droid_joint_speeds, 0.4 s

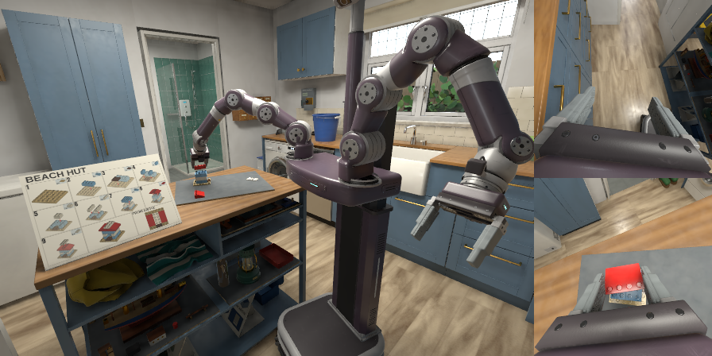R joints 41 56 -1 82 115 -32 102, 437 -653 120, 1 -64 -77, -100 -3 0, 62. L joints 100 14 24 113 57 52 34, 156 515 183, 67 3 -74, 1 -100 -3, 94. Torso joints 768. Base. Camera 623 759 464, -37 -88 -31, -91 40 -4

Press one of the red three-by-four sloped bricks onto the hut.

[0.00, 0.33, -0.12, -0.45, 0.39, -0.48, -0.02, 0.45, 0.00, 0.00, 0.00, 0.00, 0.00, 0.00, 0.00, 0.00, 0.000, 0.000, 0.000, 0.000]
